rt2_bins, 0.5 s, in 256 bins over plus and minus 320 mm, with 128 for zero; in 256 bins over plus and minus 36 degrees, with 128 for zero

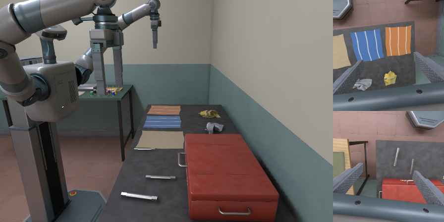R 583 -464 478, 0 0 -100, 0 100 0, 128. L 518 546 568, -3 21 -98, -14 97 21, 128. Base. Camera 863 -1127 625, -15 94 -31, 99 16 -1

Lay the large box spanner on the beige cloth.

0 128 127 128 129 128 128 0 128 127 128 129 128 128 0 136 142 143
